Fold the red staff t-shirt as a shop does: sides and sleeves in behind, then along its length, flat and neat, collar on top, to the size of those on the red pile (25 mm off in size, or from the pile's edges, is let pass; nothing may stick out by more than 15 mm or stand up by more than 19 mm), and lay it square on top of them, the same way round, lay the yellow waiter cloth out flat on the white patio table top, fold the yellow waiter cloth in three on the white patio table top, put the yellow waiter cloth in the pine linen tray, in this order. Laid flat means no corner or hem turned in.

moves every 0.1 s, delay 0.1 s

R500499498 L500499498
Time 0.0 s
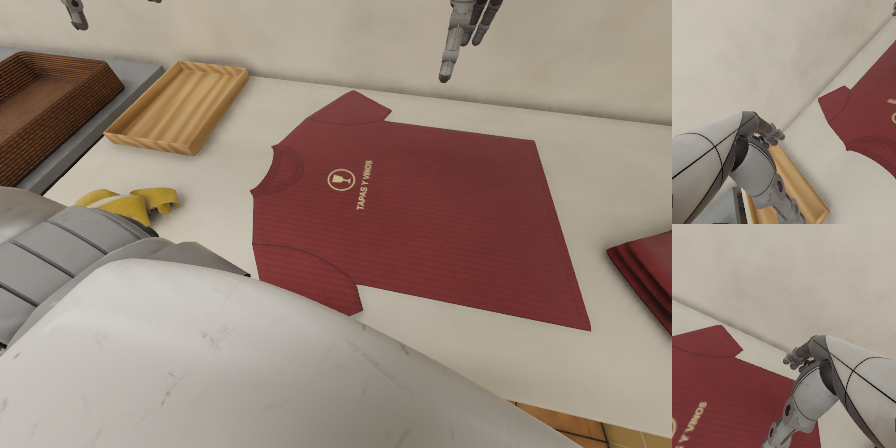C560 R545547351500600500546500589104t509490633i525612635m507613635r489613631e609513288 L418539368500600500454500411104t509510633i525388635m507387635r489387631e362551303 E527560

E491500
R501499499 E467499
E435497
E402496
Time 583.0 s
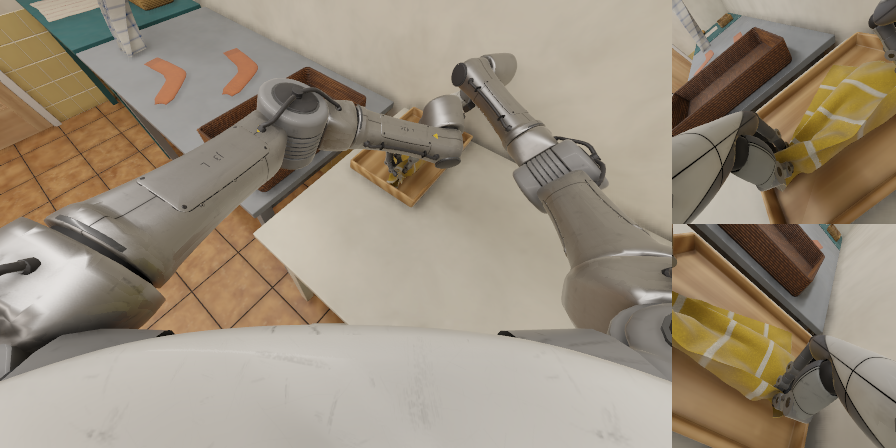C561 R592642418526596492434524572000t516537634i524550634m506551635r489551631e599585318 L553643376519597485566476429000t518451632i526435635m506435635r489440631e482564327 E500560

R502499495499501499500t502519493 L502498496t501487494
R503499495498501499500t502519493 L502499495498501498500t501487494
R504500495497500498500t502519493 L503500494498501497500t501486494
R503501496497500498500t502519493 L502501495498500497500t501486494
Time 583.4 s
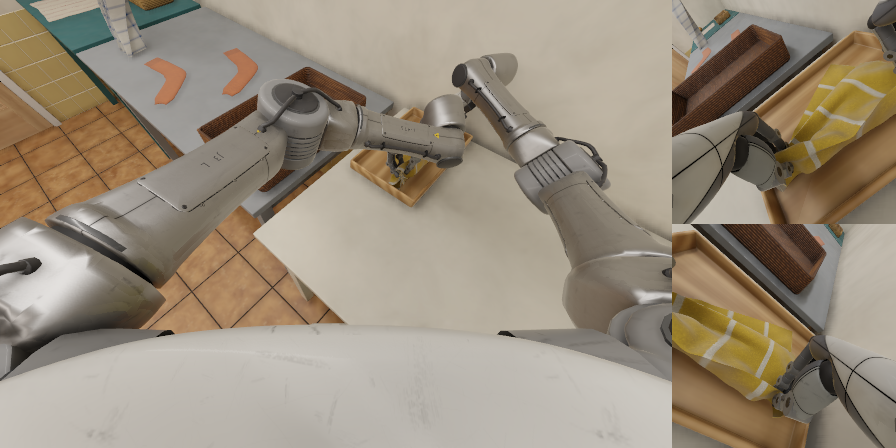C561 R594643417528596490435527572000t516537634i524550634m506551635r489551631e599585319 L554643375521596483565473429000t518451632i526435635m506435635r489440631e482564327 E500560

R501503497497500499500t502519493 L500503497498500498500t501486494
R499504498497500499500t502519493 L498504499498500498500t501487494
R497505500498500500500t502519493 L497505499t501487494
R496505501500500501500t502519493 L496505501500500500500t501486494
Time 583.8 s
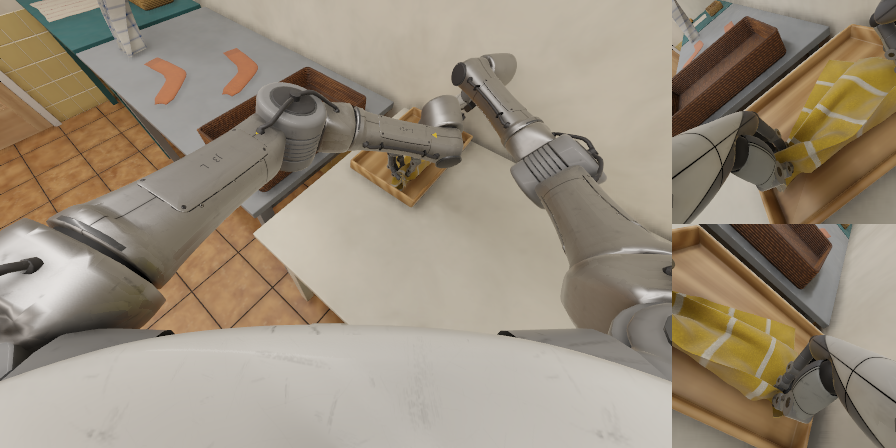C561 R595645416529595485436531570000t516537634i524550634m506551635r489551631e596583321 L555645374524595480564469430000t518451632i526435635m506435635r489440631e481566327 E500560

R496503501501500502500t502519493 L496505502502500502500t501486494
R496502500502500503500t502519493 L496503501503500502500t501486494
R495501501503500503500t502519493 L496502501503500502500t501487494
R496501500502500502500t502519493 L495501501503500502500t501486494
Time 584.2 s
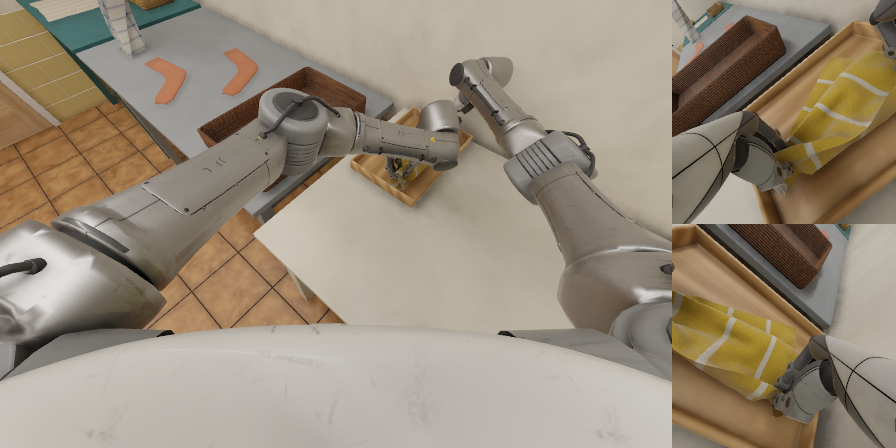C561 R593647418525596487435527571000t516537634i524550634m506551635r489551631e595584321 L554647375522596482565472429000t518451632i526435635m506435635r489440631e482567326 E500560

R497500499501500502500t502519493 L496500500502500502500t501486494
Rt502519493 Lt501486494
R498498498501500500500t502519493 L499499499t501486494
Rt502519493 Lt501486494
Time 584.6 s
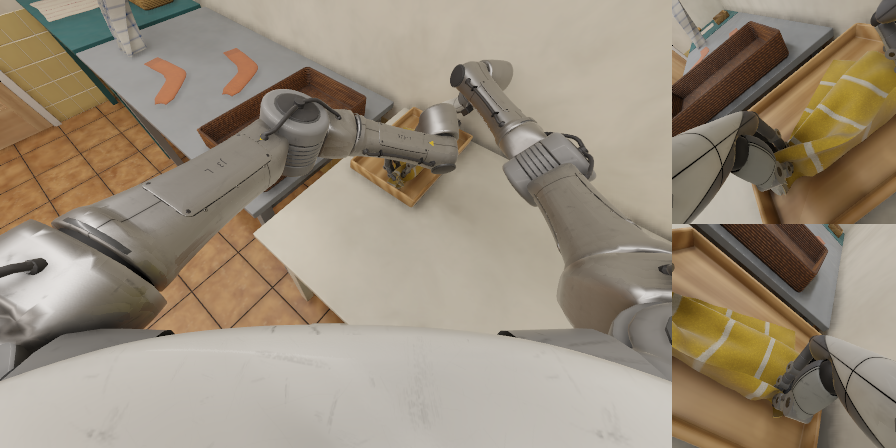C561 R593648418523597488434525571000t516537634i524550634m506551635r489551631e595584321 L553648376520597484565475429000t518451632i526435635m506435635r489440631e482567325 E500560

R499498498t502519493 Lt501486494
Rt502519493 Lt501486494
Rt502519493 Lt501486494
Rt502519493 Lt501486494
R499498498500499501500t502519493 L498499499501500501500t501486494
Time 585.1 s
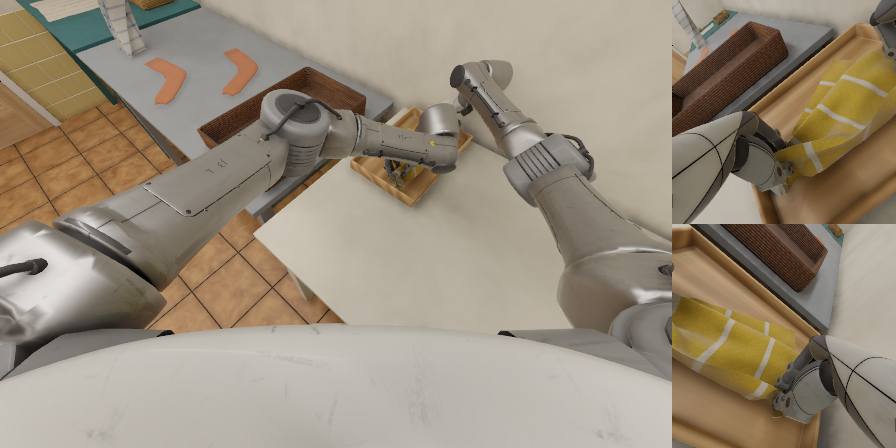C561 R593648418523597489434524571000t516537634i524550634m506551635r489551631e595584321 L553648376520597484565475429000t518451632i526435635m506435635r489440631e483567325 E500560

R499498498501499502500t502519493 L498499498t501486494
R499498498502499503500t502519493 L498499498502499502500t501486494
R499499498502499504500t502519493 L498499498503498504500t501486494
R500500498503498506500t502519493 L498500497504498506500t501486494
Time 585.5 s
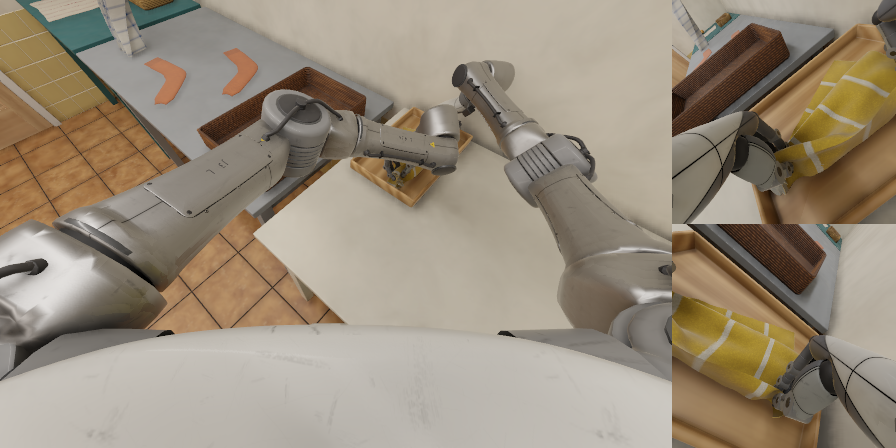C561 R593648419520598491432521571000t516537634i524550634m506551635r489551631e596584321 L553648376517598487567479429000t518451632i526435635m506435635r489440631e484567324 E500560

R500500498504498507500t502519493 L498501497505499507500t501487494
R500501498504499507500t502519493 L498501498505499507500t501487494
R500501498505500507500t502519493 L499502497505500506500t501486494
R500500498505500507500t502519493 L498501497504500504500t501487494
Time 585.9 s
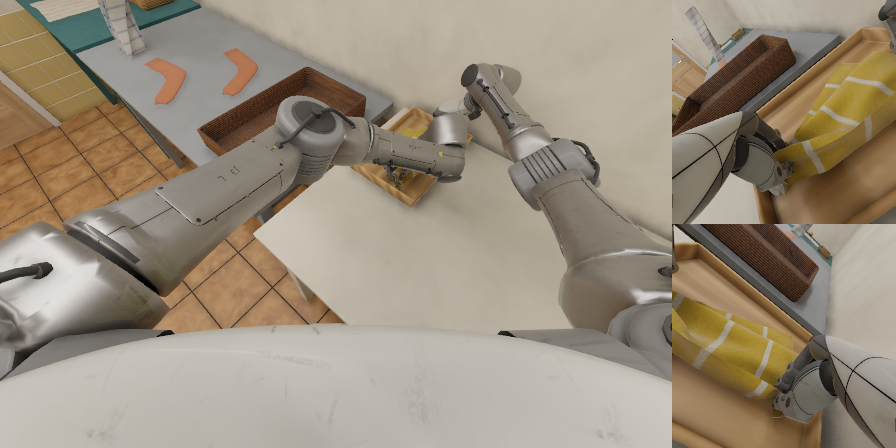C561 R592649419510599496429510570000t516537634i524550634m506551635r489551631e598586319 L552649376508600494570490429000t518451632i526435635m506435635r489440631e490568321 E500560

R501501498504500505500t502519493 L498500498t501487494
R500500498502500503500t502519493 Lt501487494
Rt502519493 Lt501487494e502511495
Rt502519493 Lt501487494e502514495
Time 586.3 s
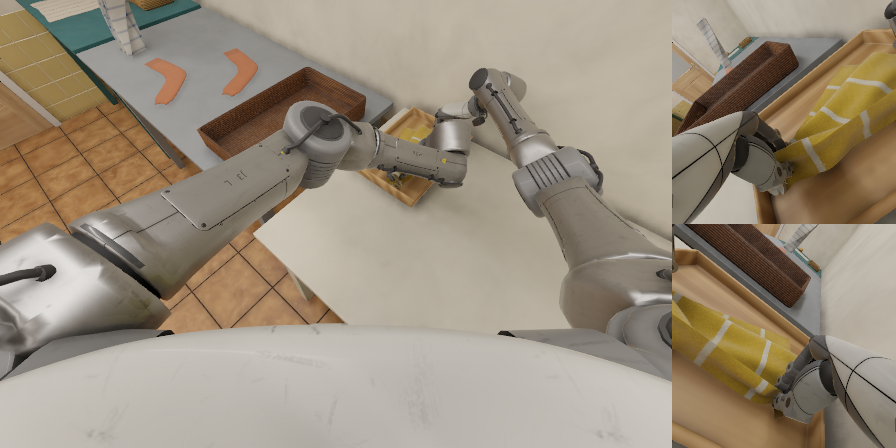C561 R593650420504600501429502570000t516537634i524550634m506551635r489551631e599587317 L552649376505600496570494429000t518451632i526435635m506435635r489440631e490570320 E500560

R499499498501500501500t502519493 L498500498500500501500t501486494
Rt502519493 L499500498501500502500t501486494
R499499498501500501500t502519493 Lt501487494
Rt502519493 Lt501487494
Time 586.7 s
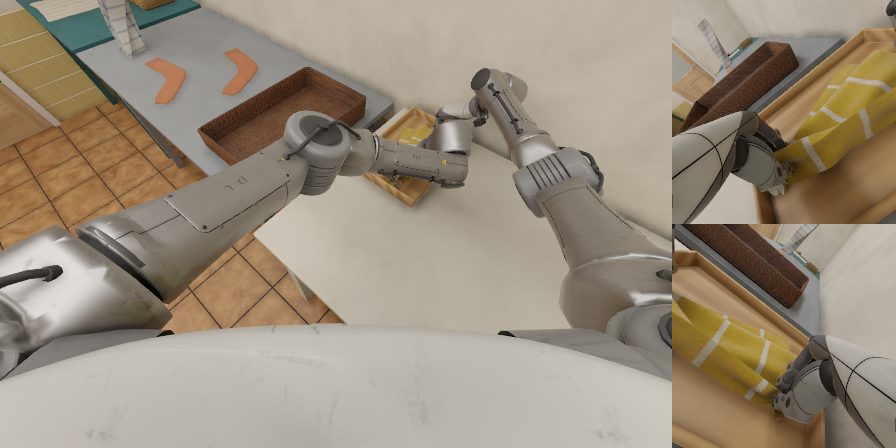C561 R593650420502600502429500570000t516537634i524550634m506551635r489551631e599588317 L552649376503600497570495429000t518451632i526435635m506435635r489440631e491572319 E500560

Rt502519493 Lt501487495
Rt502519493 Lt501487495
Rt502519493 Lt501487494
R499499497t502519493 Lt501487494
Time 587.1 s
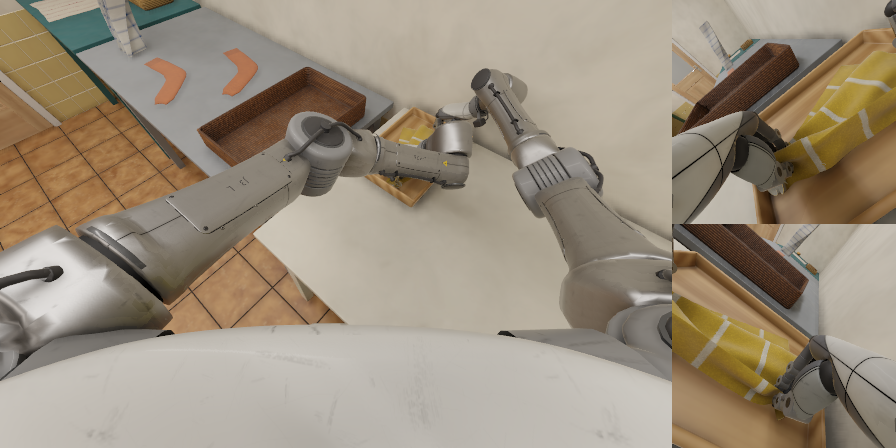C561 R593650420502600502429500570000t516537634i524550634m506551635r489551631e599588317 L552649376503600497570496429000t518451632i526435635m506435635r489440631e491572319 E500560

Rt502519493 Lt501487494
R499499498t502519493 Lt501487494
R499500498t502519493 Lt501487494
Rt502519493 L498500498t501487494
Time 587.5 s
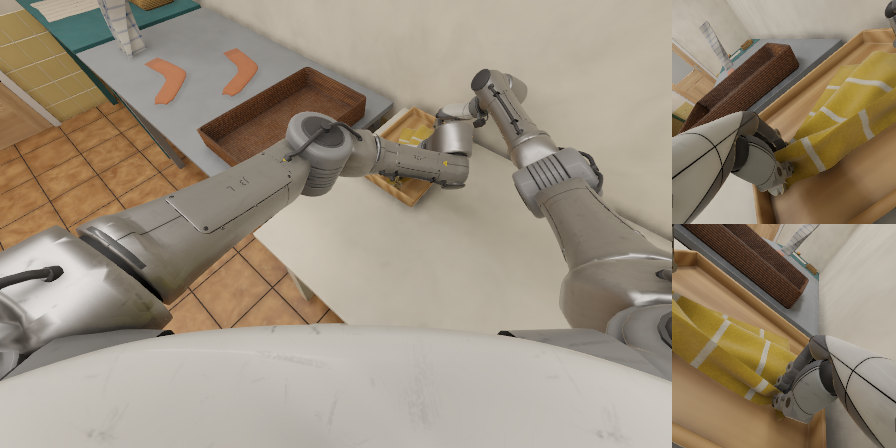C561 R593650420502600502429500570000t516537634i524550634m506551635r489551631e599588317 L552649376503600497570496429000t518451632i526435635m506435635r489440631e491572319 E500560

Rt502519493 Lt501487494
R499499498t502519493 Lt501487495
R499500498t502519493 Lt501487495
Rt502519493 Lt501487494
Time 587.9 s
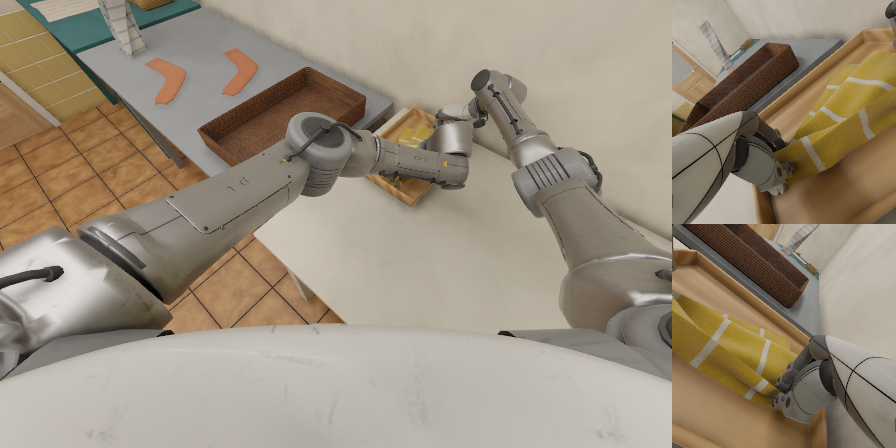C561 R593651420502600502429500570000t516537634i524550634m506551635r489551631e599588317 L552649376503600497570496429000t518451632i526435635m506435635r489440631e491572319 E500560

Rt502519493 Lt501487494
Rt502519493 Lt501487494
Rt502519493 Lt501487494
Rt502519493 Lt501487494
Rt502519493 Lt501487494
Rt502519493 Lt501487494
Rt502519493 L498499499t501487495
Rt502519493 L498499500501501500500t501487495
Rt502519493 L498500500502501500500t501487494
Rt502519493 L497501501503501500500t501487494
Rt502519493 L497502501503502500500t501487494
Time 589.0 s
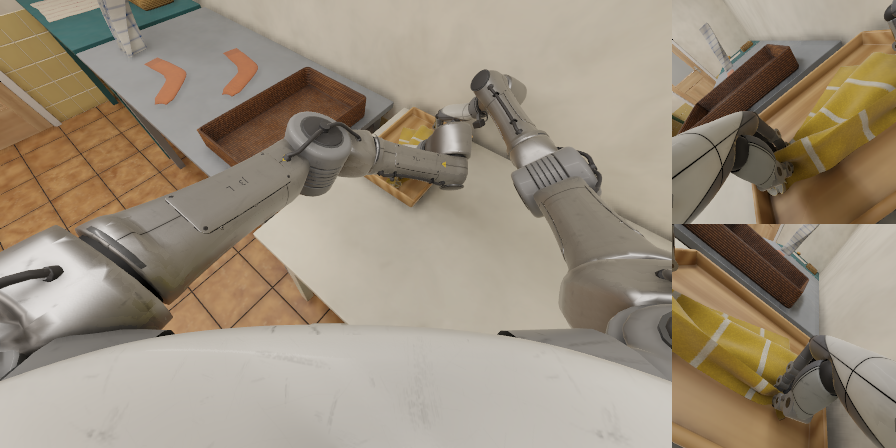C561 R593651420502600502429500570000t516537634i524550634m506551635r489551631e599588317 L552649377503600499569497428000t518451632i526435635m506435635r489440631e490572320 E500560

Rt502519493 L497502501502502500500t501487494
Rt502519493 L498501501502501500500t501487494
Rt502519493 Lt501487494
Rt502519493 Lt501487495
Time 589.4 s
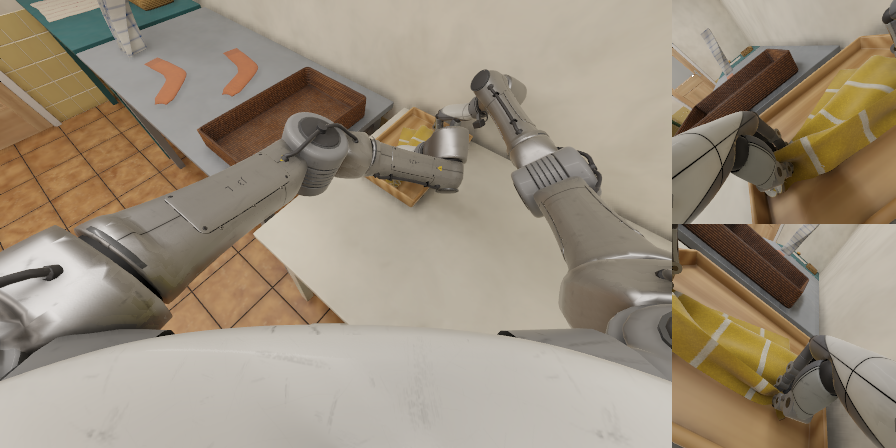C561 R593651420502600502429500570000t516537634i524550634m506551635r489551631e599588318 L551650378503600502568500426000t518451632i526435635m506435635r489440631e490573320 E500560

Rt502519493 L498500499t501487495
Rt502519493 L498500499500501500500t501487495
Rt502519493 Lt501486494
Rt502519493 Lt501487494
Rt502519493 Lt501487494
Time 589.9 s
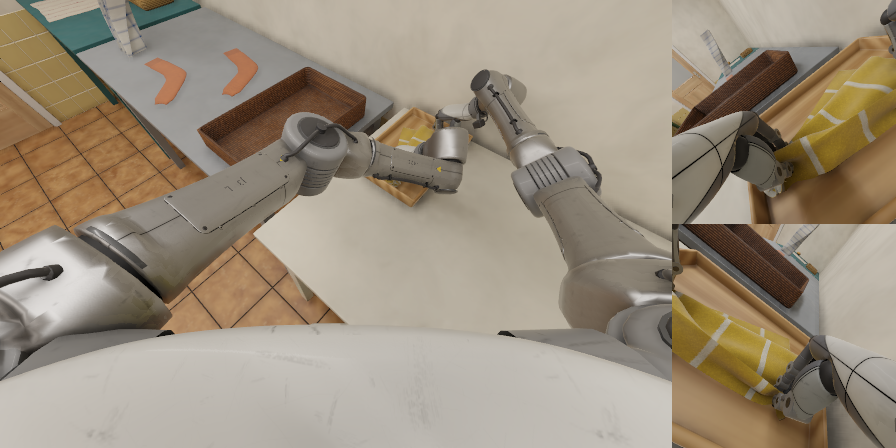C561 R593651420502600502429500570000t516537634i524550634m506551635r489551631e599588318 L551650378503600502567500426000t518451632i526435635m506435635r489440631e489573320 E500560

R498500498t502519493 Lt501487494
Rt502519493 Lt501487495
R499500497t502519493 Lt501487495
Rt502519493 L498501499t501487495
R499500498t502519493 Lt501487494
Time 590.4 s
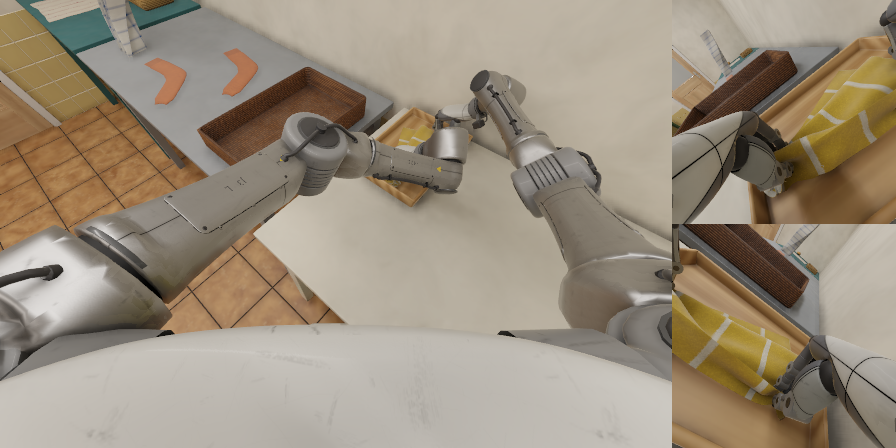C561 R593651420502600502429500570000t516537634i524550634m506551635r489551631e599588318 L551650378503600502567500426000t518451632i526435635m506435635r489440631e489573320 E500560

Rt502519493 L499500499t501487494
Rt502519493 Lt501487494
R499501498t502519493 Lt501487494
Rt502519493 Lt501487495
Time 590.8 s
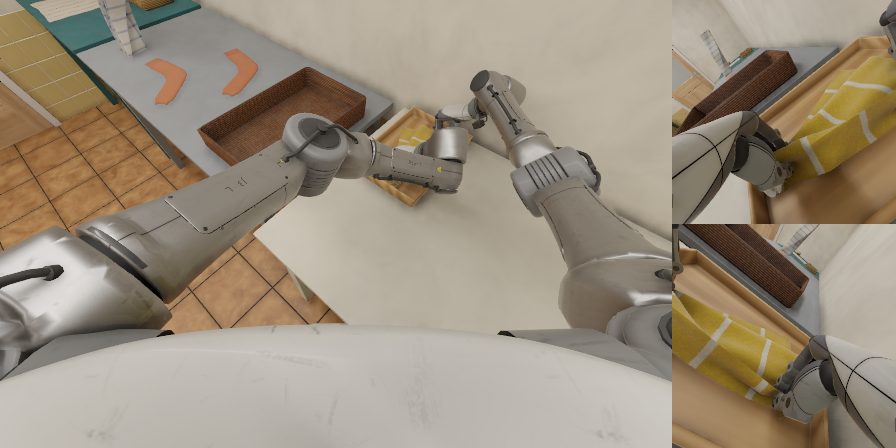C561 R593651420502600502429500570000t516537633i524550634m506551635r489551631e598588318 L551650378503600502567500426000t518451632i526435635m506435635r489440631e489573320 E500560

Rt502519493 Lt501487495
Rt502519493 Lt501487495
Rt502519493 Lt501487494
Rt502519493r500501500 Lt501487494
Rt500511496i500498499m500502499r500508502 L498500499t499498499i498503499m500497500r500492501
R498500498t498494500i502518503m501516502r500519502 L497500500t495523503i499484501m500483501r500481502
R497500499t497481501i502531502m501535503r500528501 Lt493540503i499471501m500470501r500470501
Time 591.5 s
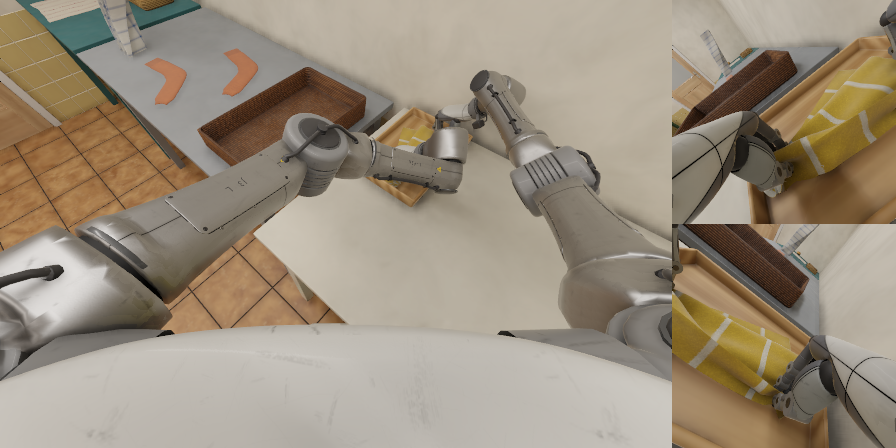C561 R593651420502600502429500570000t516537633i524551634m506553635r489556632e598588318 L551650378503600502567500426002t518452632i525434636m506433635r489435632e489573320 E500560

Rt496477501i502532501m500529501r500527499 L497500501t493543501i500473500r500470499
R496501499t497484500i499527498m500521498 L496500501t495532498i500477498m500481499
Rt499494500i498520497m500516497 L496500501t498512499i500487498m500489499
R496500500i498516497 L496499502t500502500i500496500m500491499
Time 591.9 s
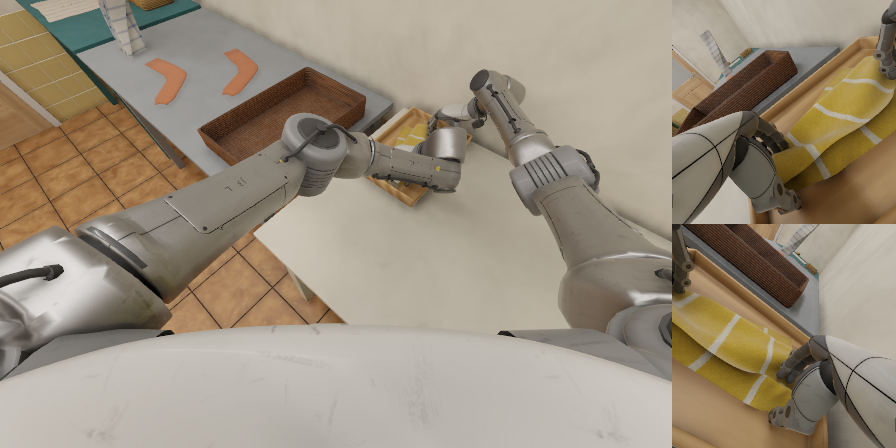C561 R592651421502600502429500570051t513516634i525583635m506584635r489585632e597587319 L550651379503600502567500426078t511498634i525402635m506404635r489403632e489573321 E500560

R496499500i500507499m500506499 L496499502t500497500i500502500
Ri501495502m500496501 L496499501
R497500499i501492503m500494502 L496500501i500502500m500503501
R496500499t501503500i501493502m500494502 L496501501m500504501
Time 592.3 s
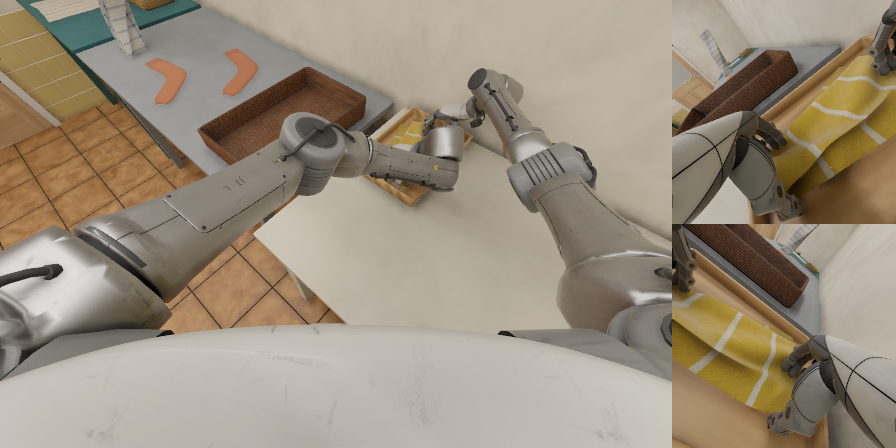C561 R592651421502600502429500570061t512514634i524591634m507590634r489586632e596586320 L549651380503600502567500426080t511496634i525402635m506397634r489402632e488573321 E500560

R496500499i500495501 L496501501m500505501
Rm500499500 L497502501
R497501499 L497502501
R497501499i501498500 L497501500m500501501
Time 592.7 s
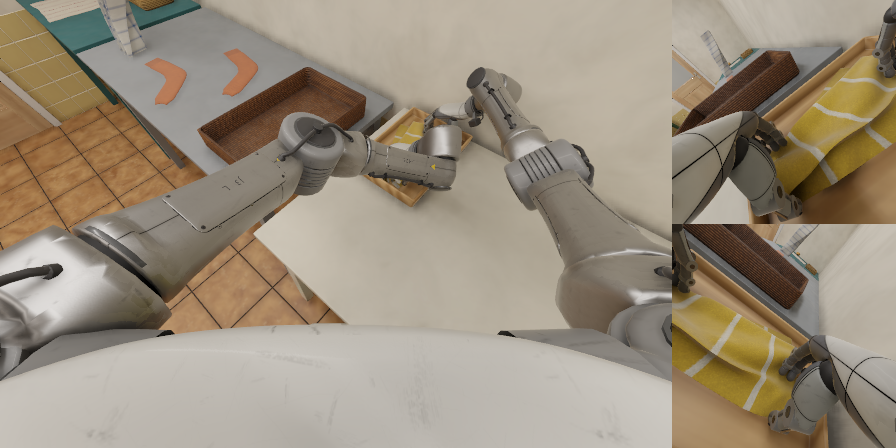C561 R591651422502600503429499570053t513516634i524586636m507586636r489586632e595586321 L548651381502600503567500426077t511496634i525402635m507403635r489402632e488574321 E500560

R497501499 L496501501
R497501499 L496501501m500499501
Ri500501500 L497501501m499497501
R496501498 L497502501
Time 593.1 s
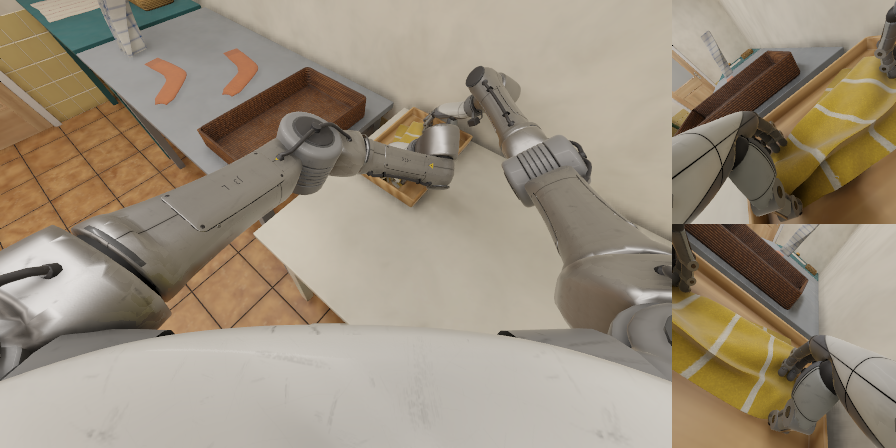C561 R590651423502600503429499570052t513516634i525583635m507586635r489586632e593585322 L547651382502600503567500426075t511496634i525402635m507406635r489402632e487573322 E500560

R496501499t500499500i500503500 L497501501m499495500
L496501501
R496500499i500504500 L496501501m500495500
Ri500504500 L497501501m500496501
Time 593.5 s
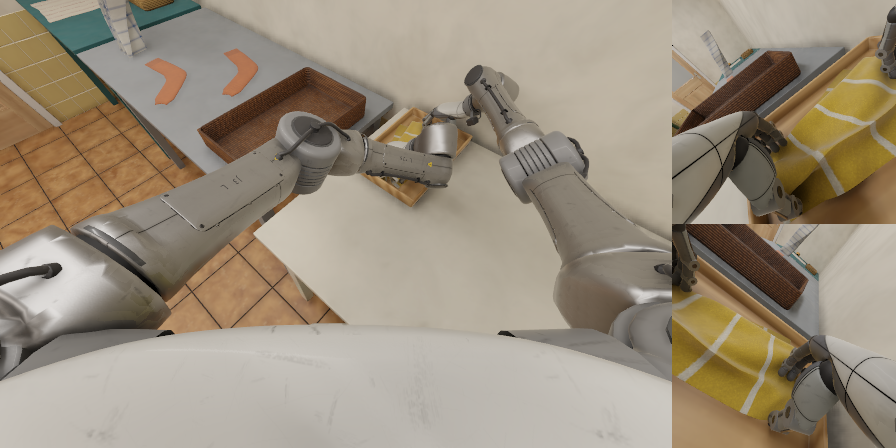C561 R590651424502600503429499570053t513515634i525583635m507586635r489586632e592584323 L546651383502600503567500426077t511496634i525402635m506403635r489402632e486573322 E500560

R498500497i500504500 L497501501m500496501
Rt500501500 L496500501
Ri500503500 L496501501m501496501
L497501501
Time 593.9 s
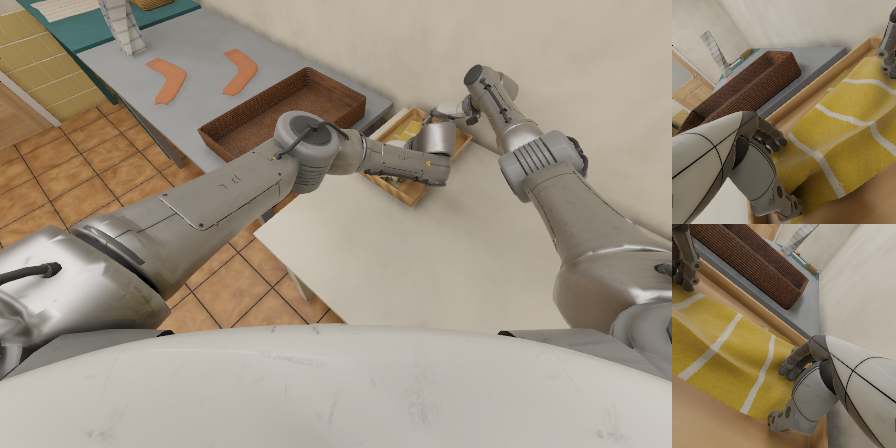C561 R589651424502600502429500570054t513516634i525586635m507586635r489586632e592583323 L545651384502600503567500426078t511496634i525402635m506401635r489402632e486573322 E500560

L497501500
Lm500498501
R498501497i500501500
hold
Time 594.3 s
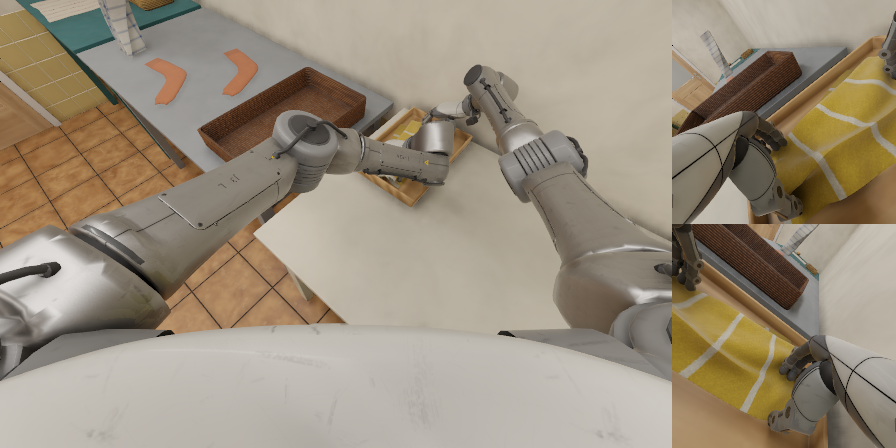C561 R589651424502600503429500570054t513516634i525587635m507586635r489586632e592583323 L545651385502600503567500426078t511496634i525402635m507401635r489402632e485573323 E500560

R498500496i500500501
Lm499499501
L499500499
hold
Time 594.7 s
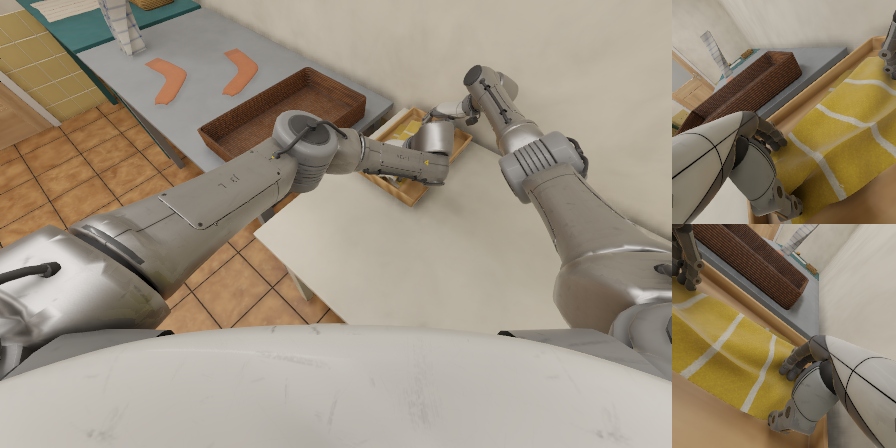C561 R589651424502600503429499570054t513516634i525587636m507586635r489586632e592584323 L545651385502600503567501426078t511496634i525402635m506401636r489402632e485573323 E500560

L498501499m500499500
R499498497500500500500i501500500
R499499497502500501500 Lm500499500
R499499496504500503500i500499500
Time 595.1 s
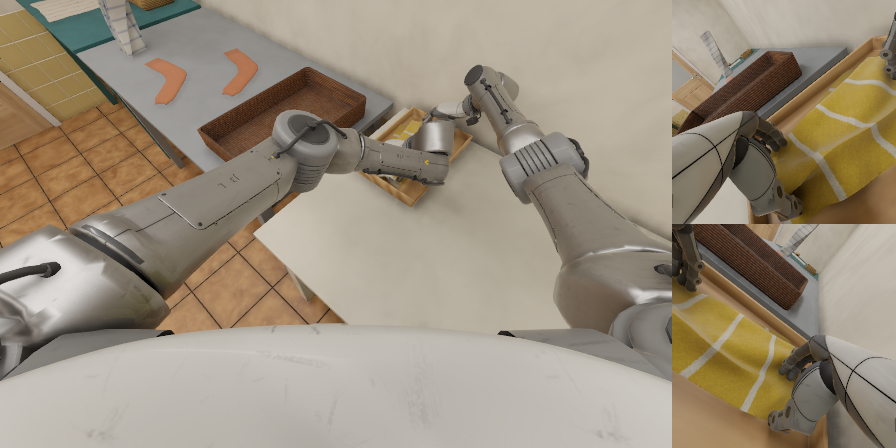C561 R589651424501600504429498570054t513516634i525586636m507586635r489586632e593585322 L545651385502600503567500426077t511496634i525402635m507402635r489402632e485573322 E500560

R499499495504499504500
R499499496505499505500
R499499496505500506500
R500499496505500506500
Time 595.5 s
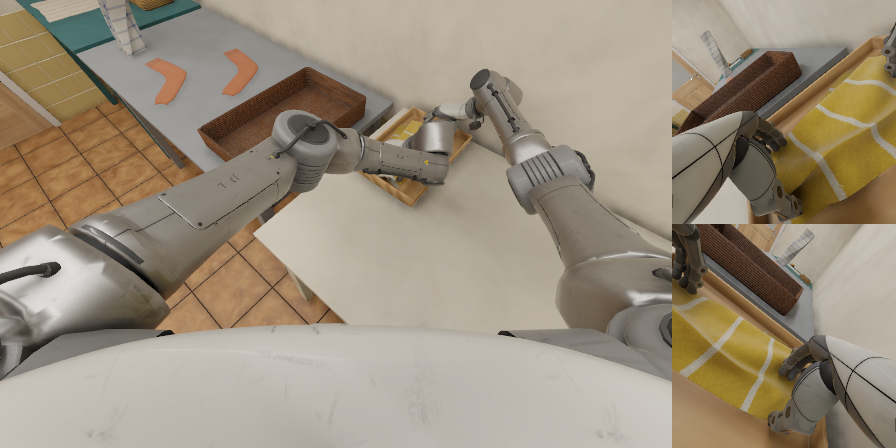C561 R589650424494599510429489569054t513516634i525586636m507586635r489586632e598589318 L545651385503600503567500426077t511496634i525402635m507402635r489402632e485573323 E500560

hold
hold
R498501498 Lm499500500
hold
Lt500501500i500499500m499499500r500499500
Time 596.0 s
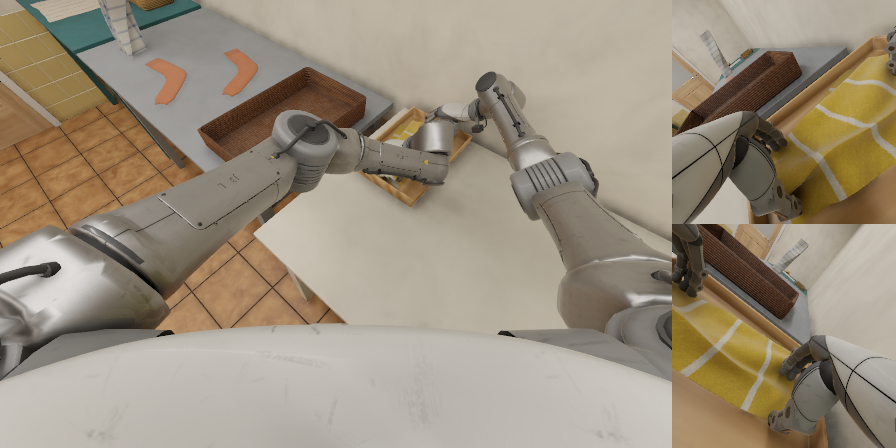C561 R590650423492599513429485569053t513516634i525586636m507586635r489586632e599590317 L545651385503600503567500426078t511496634i525402635m506402635r489401632e485573323 E500560

Lt499504500i500496500m500495500r500496500
L499501498t499507500i500492500m500490500r500492500
L499502499t498510500i500490500m500485500r500490500
R498502498t500499500 Lt498511500m500482500r500490499
Lm500484499r500493499
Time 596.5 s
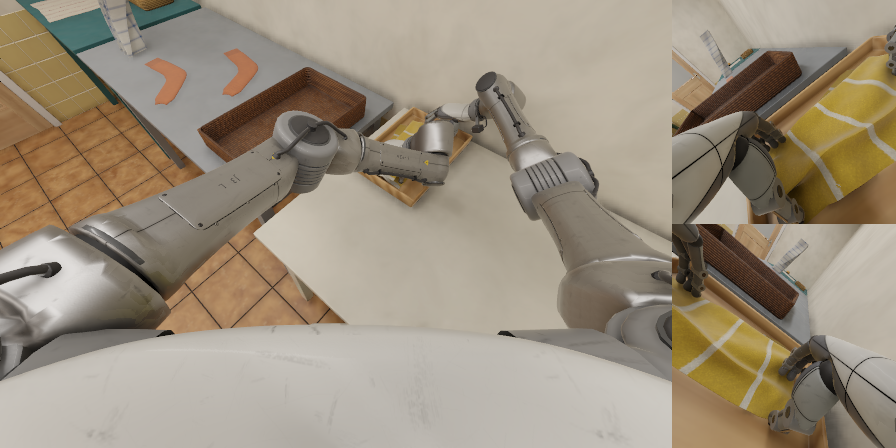C561 R590650424492599513429485569053t513516634i525586636m507586635r489586632e599590317 L545651385502600503567500426101t509507634i525391635m506388635r489391632e486574322 E500560

Li500496499
hold
L499501498m500499500
Li500499500m500502501
L499501499m499504501
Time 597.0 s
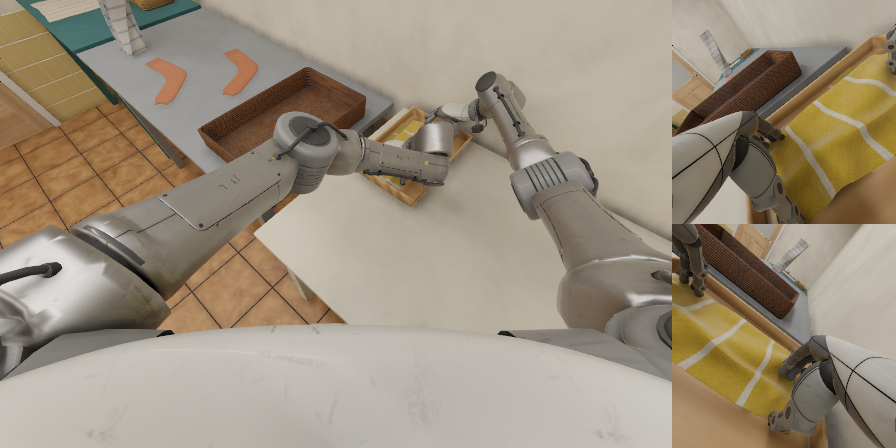C561 R590650424492599513429485569054t513516634i525586636m507586635r489586632e599590317 L545651385503600503567500426104t509510633i525387634m507380634r489387631e486574322 E500560

Lm499505501
Lm499506501
L499502498m500507502
Lm500508502
Lt500499500i500501500m500509502
Lm500510502
Lm500510502
Lt500499500i500499500m500510502
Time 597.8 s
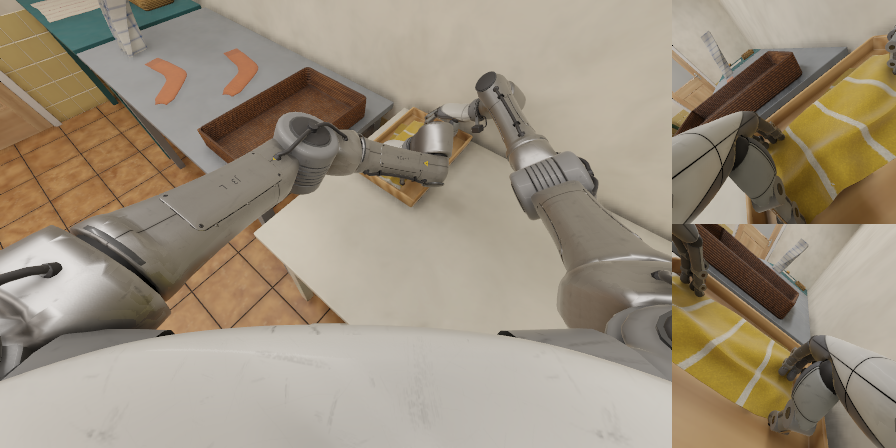C561 R590650424492599513429485569054t513516634i525586636m507586635r489586632e599590317 L545651385502600503567501426104t509511633i525388635m507384635r489387631e486574322 E500560

Rt500500501 Lt500498500
Lm499509502
Lt500498501
Lt500498501m499508502
Lt500500501
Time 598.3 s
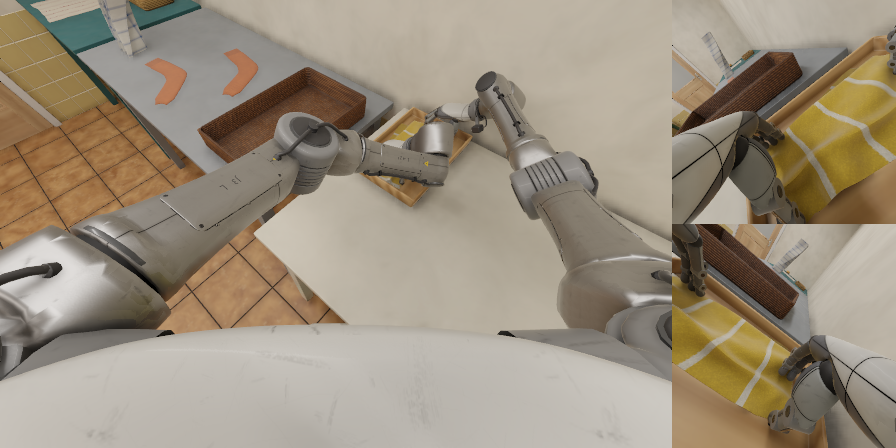C561 R590650424492599513429485569053t513516635i525586636m507586635r489586632e599590317 L545651385502600504567502426104t509509633i525387635m506387635r489387631e486574322 E500560

Rt500499500
L500502498
R498502498 Lt500501499
Lm500507501
Lt500501500
L499503498
